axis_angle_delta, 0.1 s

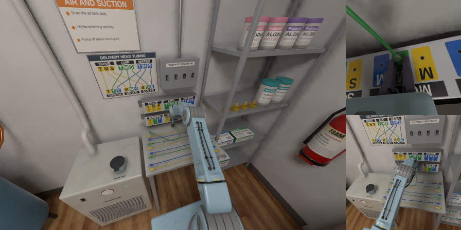R 823 -64 75, 51 0 -86, 1 100 1, 13. Camera 22 160 735, 77 -23 -59, -29 -96 0

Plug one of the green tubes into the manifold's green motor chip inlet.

position: 0.7 0.0 0.0; rotation: -0.03 -0.96 0.27 1.2; gripper: 0.0
